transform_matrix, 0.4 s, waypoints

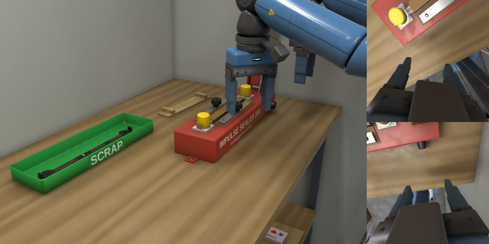R 389 -140 132, 0 0 -100, 3 -100 0, 70. L 416 172 139, 0 -1 -100, -68 -73 0, 70. Camera 122 881 428, 50 -77 -40, -84 -54 -1
right matrix: 1.000 0.029 0.001 0.389 0.029 -1.000 -0.002 -0.140 0.001 0.002 -1.000 0.132; gripper: 0.070
left matrix: 0.732 -0.681 0.004 0.416 -0.681 -0.732 -0.007 0.172 0.008 0.003 -1.000 0.139; gripper: 0.070

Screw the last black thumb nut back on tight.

right matrix: 1.000 0.028 0.001 0.389 0.028 -1.000 -0.002 -0.140 0.001 0.002 -1.000 0.132
left matrix: 0.997 -0.078 0.003 0.381 -0.078 -0.997 -0.002 0.224 0.003 0.002 -1.000 0.133
